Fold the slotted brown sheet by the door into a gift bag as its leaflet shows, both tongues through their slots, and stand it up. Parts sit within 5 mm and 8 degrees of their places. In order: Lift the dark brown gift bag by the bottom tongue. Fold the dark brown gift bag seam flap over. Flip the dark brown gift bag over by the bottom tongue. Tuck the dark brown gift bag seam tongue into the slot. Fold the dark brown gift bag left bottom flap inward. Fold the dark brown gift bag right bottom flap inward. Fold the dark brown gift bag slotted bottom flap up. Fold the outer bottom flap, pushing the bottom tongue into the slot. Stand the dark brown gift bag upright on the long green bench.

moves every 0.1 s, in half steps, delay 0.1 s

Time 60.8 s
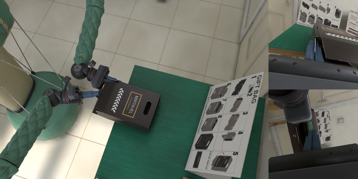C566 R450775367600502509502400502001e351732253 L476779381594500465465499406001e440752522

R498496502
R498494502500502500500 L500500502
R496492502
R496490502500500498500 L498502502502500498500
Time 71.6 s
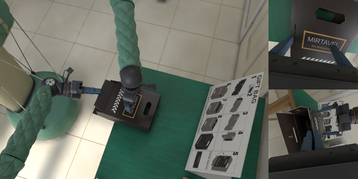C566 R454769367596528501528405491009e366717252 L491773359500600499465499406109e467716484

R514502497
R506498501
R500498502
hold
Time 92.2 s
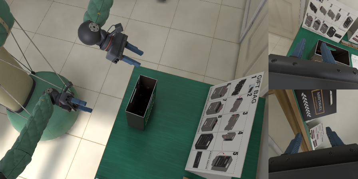C566 R437785354592483466484401506070e364738262 L500720379582553480484489402034e467703516

L495508485479444546500
L493506485479442546500
L491506487479440548500e509504427
L491506485479442546500e521450450
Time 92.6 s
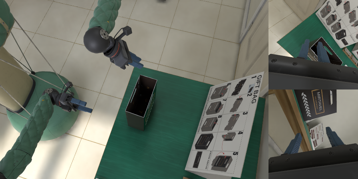C566 R437785354592483466484401506070e364738262 L500723376563577501531477408024e468712498

L491506485477442546500e523428468
L492514483477442546500e518434476
L492522481477442546500e516436483
L492530481479446546500e509458489
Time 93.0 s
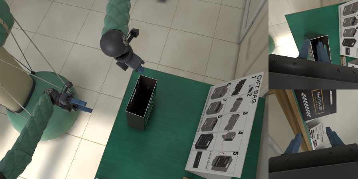C566 R437785354592483466484401506070e364738263 L498726372531595508573482434024e472699491

L494532483480450542500e501500488
L493526487485462531500e495530487
L495518491488474521500
L498504496493488511500
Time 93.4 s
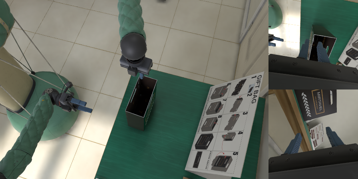C566 R437785354592483466484401506070e364739262 L497733368503600502593498464024e473696490

L498500502498496504500
hold
L498496502
L500498502500500500494
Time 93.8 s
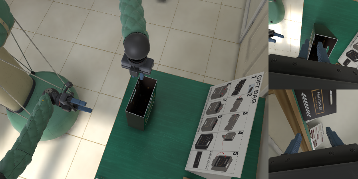C566 R437785354592483466484401506070e364738262 L497733367500600500594501467024e472698489

L500508504
L498518504
L498528504498502498500
L498534504
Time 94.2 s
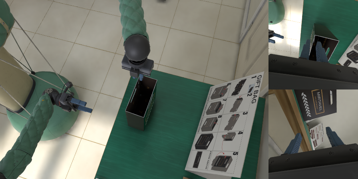C566 R437785354592483466484401506070e364738262 L497736367499600500594501467018e472700490

L497534506
L498528504
L498522502
L498514502
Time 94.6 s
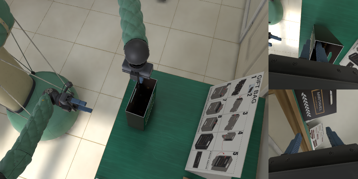C566 R437785354592483466484401506070e364738262 L497743368500600500594500466018e471703491

L498506502
hold
L498496502500500500482
hold
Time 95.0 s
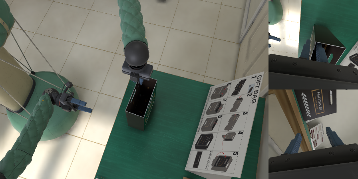C566 R437785354592483466484401506070e364738262 L497745368500600500594500466018e471705491

hold
hold
hold
hold
L500498504500500500520
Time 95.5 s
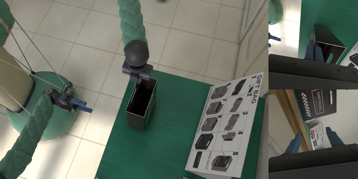C566 R437785354592483466484401506070e364738262 L497745368500600500594500466002e471705491

hold
hold
L498498502
hold
hold
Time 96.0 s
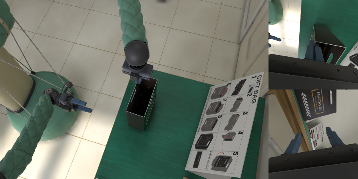C566 R437785354592483466484401506070e364738262 L497745368500600500594500466005e471705491

hold
hold
L498492502
L498484502
L498472504
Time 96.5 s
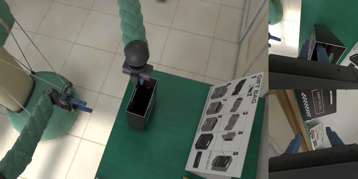C566 R437785354592483466484401506070e364738262 L497745368500600500594500466022e471705491

L500458504
L501446506500500500538
L501436510
L502430516e508464499
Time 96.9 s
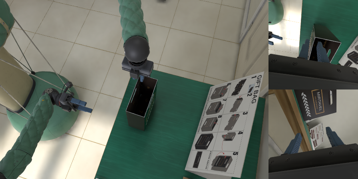C566 R437785354592483466484401506070e364738262 L497737368500600500594500466022e472701490

L504428520e507458507
L504438520e509448507
L504452517e507452511
L501472512e504472504
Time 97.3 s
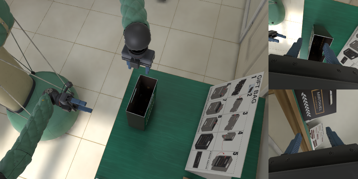C566 R437785354592483466484401506070e364739262 L499722372500600500594500466060e474689494

Le503486494
hold
hold
hold
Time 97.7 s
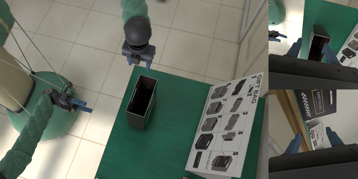C566 R437785354592483466484401506070e364739262 L499720373500600500594500466060e474686494

hold
hold
hold
hold
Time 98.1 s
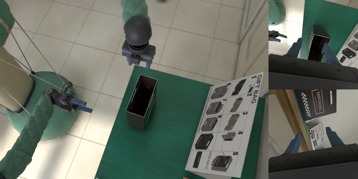C566 R437785354592483466484401506070e364738262 L499720372500600500594500466060e474686495

hold
hold
hold
hold
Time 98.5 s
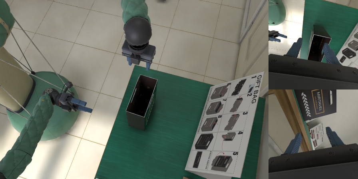C566 R437785354592483466484401506070e364738262 L499720372500600500594500466060e474686495

done
